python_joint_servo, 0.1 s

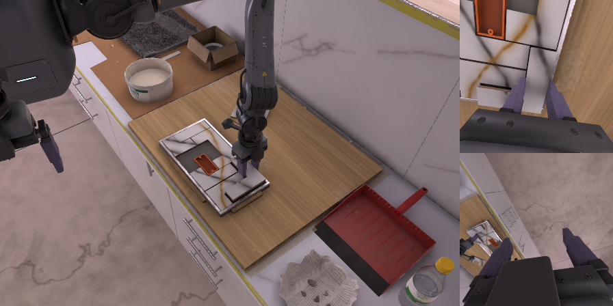R joints 153 3 -117 118 -38 45 -148, 318 34 485, 0 0 -100, 0 -100 0, 94. L joints 4 98 -70 112 -24 -12 111, 157 531 64, 0 0 -100, -23 97 0, 39. Torso joints 599. Base. Camera 805 187 975, -60 26 -76, 40 92 0
right.servo_j([2.664, 0.054, -2.035, 2.060, -0.658, 0.785, -2.590])
right.gripper.move(0.094)
left.servo_j([0.074, 1.710, -1.230, 1.950, -0.426, -0.211, 1.942])
left.gripper.move(0.039)
torso.move(0.599)
base.move(0.000, 0.000, 0.000)

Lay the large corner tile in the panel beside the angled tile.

left.servo_j([0.072, 1.700, -1.231, 1.940, -0.422, -0.212, 1.938])
left.gripper.move(0.029)
